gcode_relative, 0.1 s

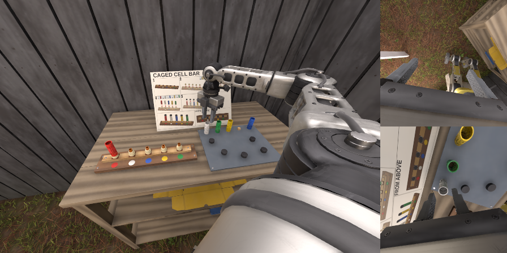R 402 -467 94, 0 0 -100, -100 3 0, 37. L 340 331 318, 0 0 -100, 0 -100 0, 110. Base. Head -44 38. Camera 102 -60 437, 57 -54 -62, -69 -72 0

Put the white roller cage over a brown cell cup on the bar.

T1 G91 G1 X0.7 Y0.7 Z-10.0
